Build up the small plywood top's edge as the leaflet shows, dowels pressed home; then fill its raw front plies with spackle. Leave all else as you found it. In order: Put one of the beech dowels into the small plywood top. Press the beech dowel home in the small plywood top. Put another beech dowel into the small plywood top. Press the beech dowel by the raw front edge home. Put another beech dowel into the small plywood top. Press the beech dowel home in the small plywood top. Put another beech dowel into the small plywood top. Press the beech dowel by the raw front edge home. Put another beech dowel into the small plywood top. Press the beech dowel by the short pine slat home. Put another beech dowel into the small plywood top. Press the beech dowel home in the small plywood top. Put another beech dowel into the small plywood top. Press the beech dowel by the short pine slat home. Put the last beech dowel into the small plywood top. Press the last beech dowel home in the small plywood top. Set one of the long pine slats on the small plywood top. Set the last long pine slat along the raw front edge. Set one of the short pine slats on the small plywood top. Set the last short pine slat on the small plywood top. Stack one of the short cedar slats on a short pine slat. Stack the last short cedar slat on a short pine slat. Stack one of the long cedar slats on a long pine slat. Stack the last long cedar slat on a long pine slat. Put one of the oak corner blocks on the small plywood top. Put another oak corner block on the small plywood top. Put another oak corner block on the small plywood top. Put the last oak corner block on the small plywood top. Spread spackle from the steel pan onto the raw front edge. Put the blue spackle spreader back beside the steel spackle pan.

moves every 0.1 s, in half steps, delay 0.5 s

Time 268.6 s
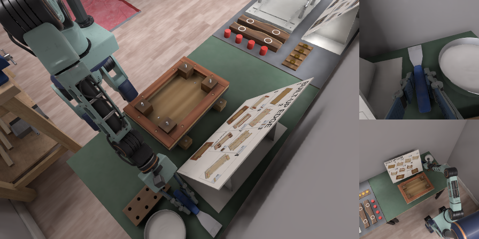C561 R498670270558565451436499423030e419557345

R490416487507498508500
R486412480513500513500
R485416483518500522500
R485418483520500525500
R486420485522500524500
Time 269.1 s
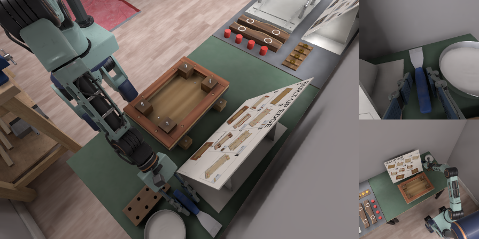C561 R499666270558565451436499423037e418554346

R489438490519500519500
R492458495514500515500
R499478498
hold
R499502498500500500500
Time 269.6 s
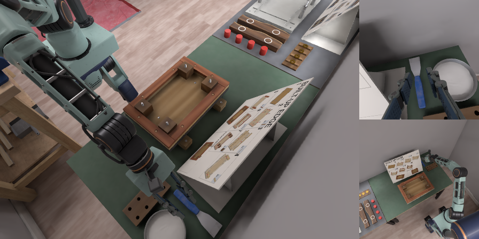C561 R496644266547579460437498422037e402548344

hold
hold
hold
hold
hold
